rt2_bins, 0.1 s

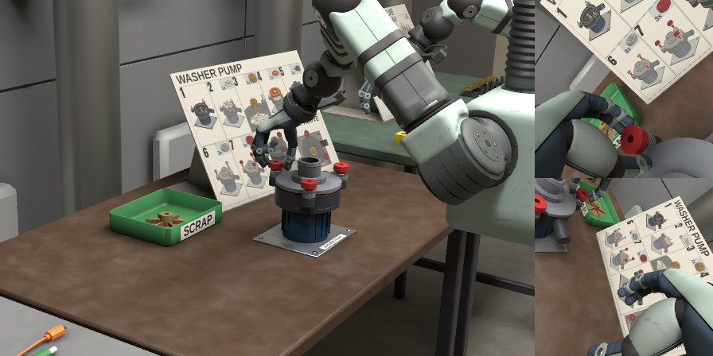R 406 -265 203, -3 2 -100, 87 49 -2, 60, tips 13 3 105, 20 76 106, 5 76 105, -9 34 55. L 500 10 136, -2 -1 -100, -100 -5 2, 34, tips 12 -16 105, 20 -63 105, 5 -63 105, -9 -34 55. Base. Camera -331 1405 643, 49 -81 -32, -85 -53 3

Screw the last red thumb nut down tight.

0 128 128 128 128 128 128 65 128 128 128 128 128 128 128 128 128 128 128 128 127 127 128 129 128 165 176 128 128 128 128 128 128 128 128 128 128 128 128 128 128 128
